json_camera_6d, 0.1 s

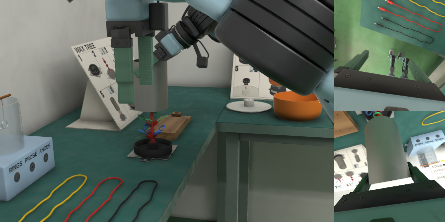R -56 -110 1149, -73 59 36, -26 25 -93, 89. L -42 -37 628, 3 97 26, 17 -26 95, 110. Base. Camera 416, -2 -97 -26
{"right": {"position": [-0.056, -0.110, 1.149], "rotation": [0.636, 0.771, 0.032, -0.258, 0.251, -0.933], "gripper": 0.089}, "left": {"position": [-0.042, -0.037, 0.628], "rotation": [-0.985, -0.020, 0.172, 0.172, -0.259, 0.951], "gripper": 0.110}, "base": [0.000, 0.000, 0.000]}

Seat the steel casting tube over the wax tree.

{"right": {"position": [-0.055, -0.104, 1.150], "rotation": [0.636, 0.771, 0.032, -0.258, 0.251, -0.933], "gripper": 0.079}, "left": {"position": [-0.042, -0.037, 0.628], "rotation": [-0.985, -0.020, 0.172, 0.172, -0.259, 0.951], "gripper": 0.110}, "base": [0.000, 0.000, 0.000]}
